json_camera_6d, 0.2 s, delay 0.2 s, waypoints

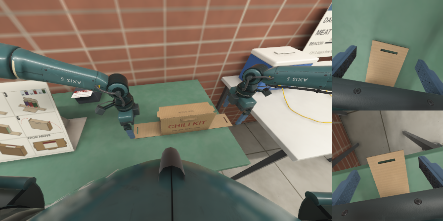R 322 12 561, 2 68 74, 16 73 -67, 105. L -150 64 510, 0 67 74, -16 -73 66, 105. Base. Head 2 48. Camera 1287, 0 -67 -74
{"right": {"position": [0.322, 0.012, 0.561], "rotation": [0.987, -0.129, 0.091, 0.157, 0.725, -0.670], "gripper": 0.105}, "left": {"position": [-0.150, 0.064, 0.510], "rotation": [-0.986, 0.123, -0.110, -0.165, -0.729, 0.664], "gripper": 0.105}, "base": [0.000, 0.000, 0.000], "head": [0.034, 0.838]}

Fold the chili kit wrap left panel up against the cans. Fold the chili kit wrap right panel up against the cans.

{"right": {"position": [0.322, 0.019, 0.571], "rotation": [0.987, -0.133, 0.094, 0.162, 0.727, -0.668], "gripper": 0.100}, "left": {"position": [-0.150, 0.071, 0.521], "rotation": [-0.986, 0.124, -0.110, -0.165, -0.729, 0.664], "gripper": 0.100}, "base": [0.000, 0.000, 0.000], "head": [0.032, 0.837]}
